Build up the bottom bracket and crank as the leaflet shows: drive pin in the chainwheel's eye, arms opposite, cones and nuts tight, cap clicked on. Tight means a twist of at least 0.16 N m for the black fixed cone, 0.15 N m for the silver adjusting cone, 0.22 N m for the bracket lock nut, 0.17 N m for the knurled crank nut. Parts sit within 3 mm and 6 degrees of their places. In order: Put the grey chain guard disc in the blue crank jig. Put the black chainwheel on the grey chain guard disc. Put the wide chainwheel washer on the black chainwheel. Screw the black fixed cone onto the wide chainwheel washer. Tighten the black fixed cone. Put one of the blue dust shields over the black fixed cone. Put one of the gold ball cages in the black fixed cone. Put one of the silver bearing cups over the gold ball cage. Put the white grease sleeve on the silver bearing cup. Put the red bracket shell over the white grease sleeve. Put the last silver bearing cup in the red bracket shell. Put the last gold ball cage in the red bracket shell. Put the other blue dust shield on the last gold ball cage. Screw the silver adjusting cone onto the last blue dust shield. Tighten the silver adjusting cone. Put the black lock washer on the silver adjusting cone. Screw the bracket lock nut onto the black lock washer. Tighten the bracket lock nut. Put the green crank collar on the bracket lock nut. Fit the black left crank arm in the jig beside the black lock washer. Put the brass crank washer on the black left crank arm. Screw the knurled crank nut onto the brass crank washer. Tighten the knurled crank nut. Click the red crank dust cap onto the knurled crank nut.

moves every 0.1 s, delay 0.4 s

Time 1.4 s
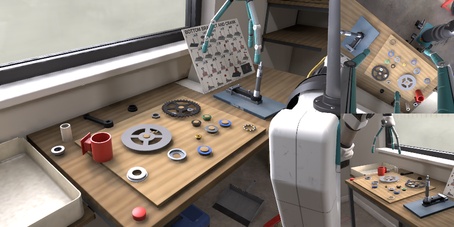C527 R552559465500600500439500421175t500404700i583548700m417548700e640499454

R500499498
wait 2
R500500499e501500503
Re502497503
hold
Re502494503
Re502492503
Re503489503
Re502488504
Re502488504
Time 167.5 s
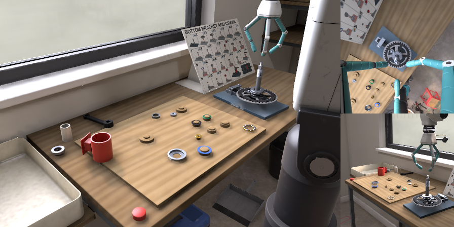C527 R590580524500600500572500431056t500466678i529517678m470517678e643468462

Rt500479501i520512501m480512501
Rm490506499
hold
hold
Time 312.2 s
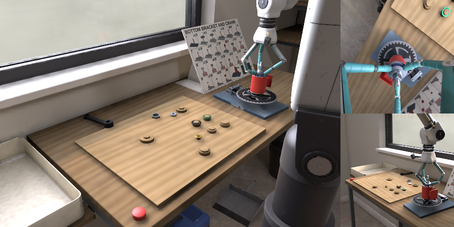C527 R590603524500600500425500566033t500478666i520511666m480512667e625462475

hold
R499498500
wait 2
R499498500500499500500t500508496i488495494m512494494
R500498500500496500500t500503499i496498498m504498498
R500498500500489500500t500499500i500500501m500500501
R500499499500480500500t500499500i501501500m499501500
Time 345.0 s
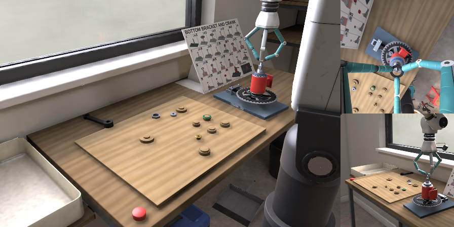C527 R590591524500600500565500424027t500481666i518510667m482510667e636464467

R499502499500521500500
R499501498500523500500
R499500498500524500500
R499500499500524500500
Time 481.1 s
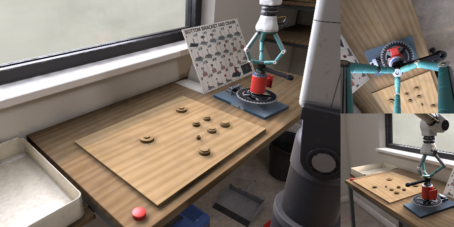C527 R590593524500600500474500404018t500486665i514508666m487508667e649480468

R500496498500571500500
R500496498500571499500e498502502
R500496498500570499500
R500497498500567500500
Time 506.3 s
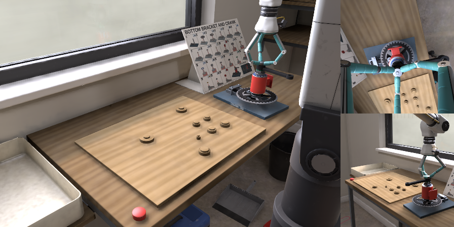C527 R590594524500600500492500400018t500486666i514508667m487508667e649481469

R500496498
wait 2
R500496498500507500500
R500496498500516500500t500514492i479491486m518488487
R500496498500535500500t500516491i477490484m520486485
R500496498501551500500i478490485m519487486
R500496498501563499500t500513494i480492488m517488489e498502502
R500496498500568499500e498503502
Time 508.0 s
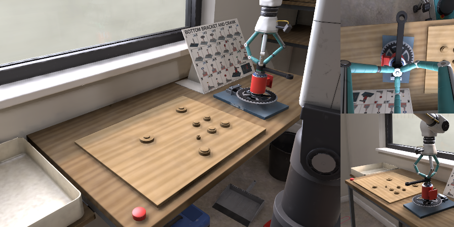C527 R590593524500600500402500480018t500486667i514507667m487508667e649480469

hold
hold
hold
hold
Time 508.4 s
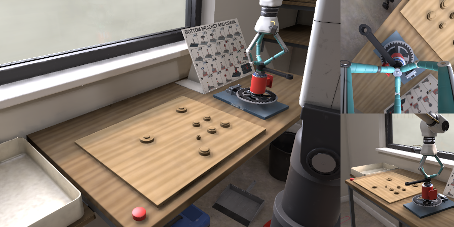C527 R590594524500600500416500554018t500486667i514507667m487508667e648479469

Rt500510495i485494492m512491492
Rt500499500i499500500m501500500
Ri501500500m499500500
Rt500499500i501501500m499501500
Rt500499499i501501499m498501499
Rt500498499i502502500
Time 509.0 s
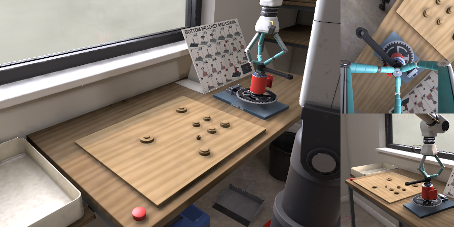C527 R590593524499600500419500559018t500485667i514507667m487509667e648479469

Rt500496499i504503500m496502500
Rt500496500
hold
Rm499500500
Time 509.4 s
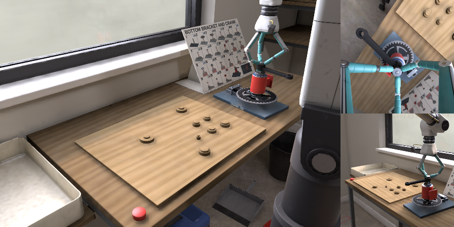C527 R590593524500600500419500559022t500482667i515508667m485510667e648479469

R500496498t500500501
R500490498
R500485498
R500482499
R500485498
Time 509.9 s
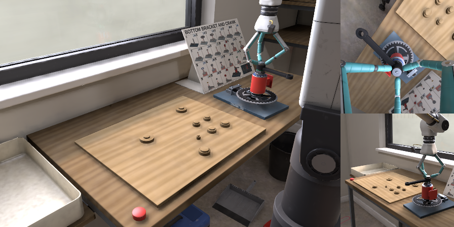C527 R590593524500600500419500559031t500478667i519511667m482511667e648479469

hold
hold
hold
hold
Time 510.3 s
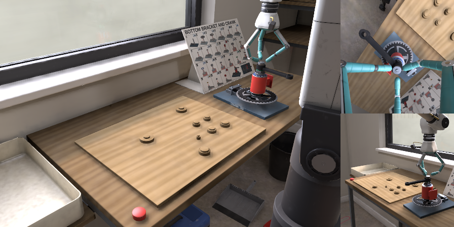C527 R590590524500600500419500559031t500478668i519511667m481511667e649478468

hold
hold
R501500499
hold
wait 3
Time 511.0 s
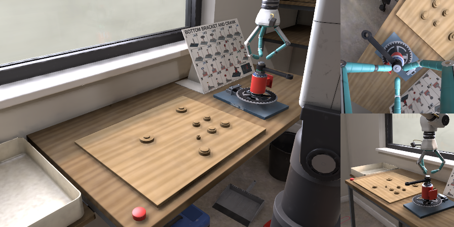C527 R590587524500600500419500559031t500478668i519511667m481511667e650477468

R493493494500499500500t500495500i504503500m495502500
R485488488500498500500
R470489477500494500500e495507505
R458496467500489500500e492510508
R448504460500484500500e485516514
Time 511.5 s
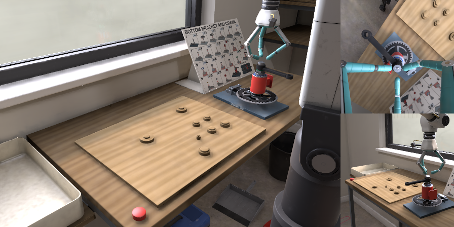C527 R590588524500600500419500559031t500478668i519511667m481511667e649477468

R445509457500480500500
R444512457500478500500
R445513457500476500500
R448513458500476500500
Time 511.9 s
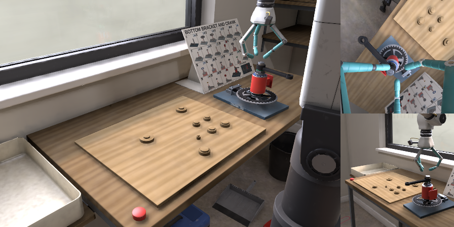C527 R582585519500600500416500554041t500473668i523513668m477513667e649478468

R450512460500475500500
R452511462500475500500
R453510463500475500500
R455509464500475500500
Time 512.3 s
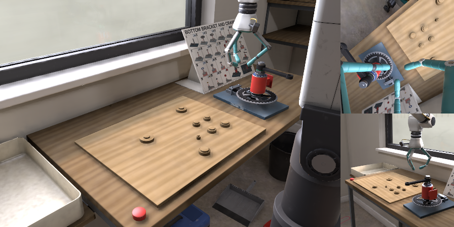C527 R564589505500600500405500532041t500473668i523513668m476513667e641484475

R457508465500475500500
R458508466500476501500
R459508466500476501500
R460508466500476500500e463521509
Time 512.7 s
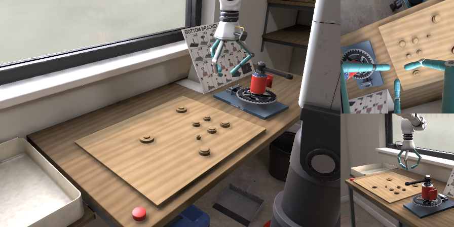C527 R548593493500600500400500504041t500473668i523513668m476513667e631493481

R461508466500475500500e461519508
R462508466500475500500
R463508465500475500500
R465508464500475500500
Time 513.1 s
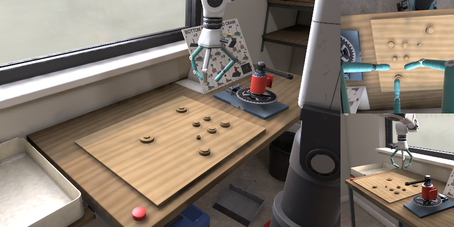C527 R533597483500600500403500476041t500473668i523513668m476513667e619501485

R466507463501475501500
R467507462500475501500
R469508461500475501500
R471508459500476500500
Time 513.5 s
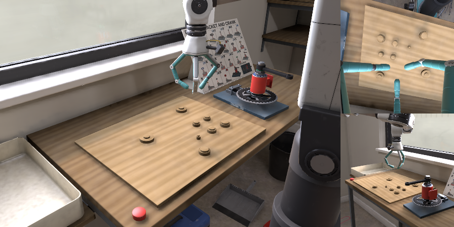C527 R520600472500600499413500450041t500473668i523513668m476513667e605508488

R472508458501476500500
R473508456501476500500
R474508455500475500500e461512492
R476508454500475500500
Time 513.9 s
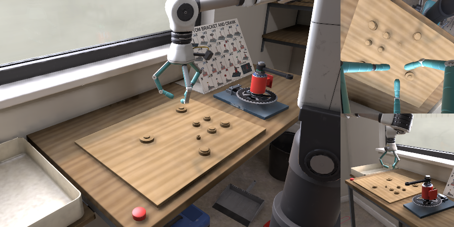C527 R509603460500600500431500427041t500473668i523513668m476513667e591515488

R478508452500475500500
R480509450500475501500
R481509448500475501500
R483509446500476501500
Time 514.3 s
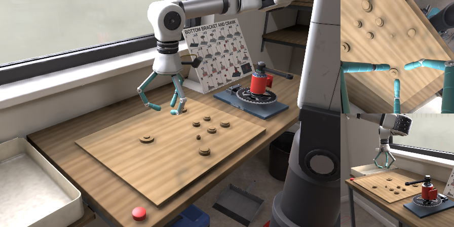C527 R499606447500600500454500411041t500473668i523513668m476513667e577520486

R484509444500476500500
R487510440500476500500
R489510438500475500500e458512475
R492512434500475500500e458512472
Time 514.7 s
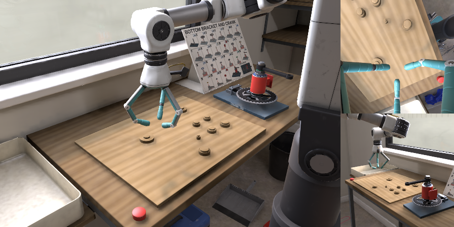C527 R492609431500600500481500402041t500473668i523513668m476513667e563525481

R494512431500476500500
R497514429500477500500
R499516430500479500500
R500520435500483501500
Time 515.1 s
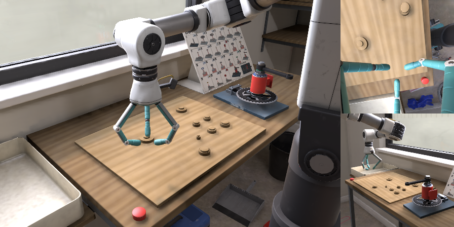C527 R487613413500600500509500400041t500473668i523513668m476513667e549530474

R501524443500487501500
R501526460500492501500
R502525476
R501517489
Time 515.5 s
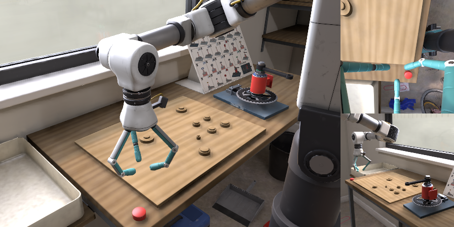C527 R485617390501600500535500406041t500473668i523513668m476513667e534535462

R501509496
hold
hold
hold
